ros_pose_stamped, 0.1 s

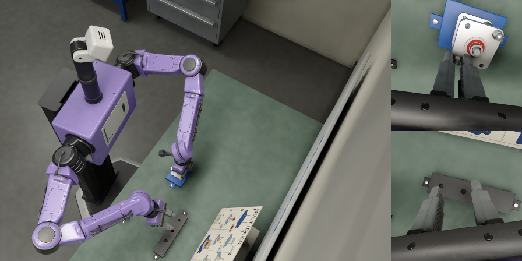R 474 -245 135, 51 14 -85, 26 -97 0, 41. L 426 -10 100, 0 0 -100, 6 100 0, 13. Base. Camera 706 -690 1775, -16 47 -87, 92 38 4
right_pose: {position: {x: 0.4739, y: -0.2449, z: 0.1352}, orientation: {x: -0.953, y: -0.124, z: -0.274, w: 0.036}}
right_gripper: {position: 0.0405}
left_pose: {position: {x: 0.4257, y: -0.0100, z: 0.1000}, orientation: {x: -0.031, y: -1.000, z: 0.000, w: 0.000}}
left_gripper: {position: 0.0125}
base: {forward: 0.0000, left: 0.0000, turn_left: 0.000}

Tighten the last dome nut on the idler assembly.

right_pose: {position: {x: 0.4735, y: -0.2446, z: 0.1355}, orientation: {x: -0.953, y: -0.124, z: -0.274, w: 0.036}}
left_pose: {position: {x: 0.4249, y: -0.0098, z: 0.1008}, orientation: {x: -0.031, y: -1.000, z: 0.000, w: 0.001}}
left_gripper: {position: 0.0251}
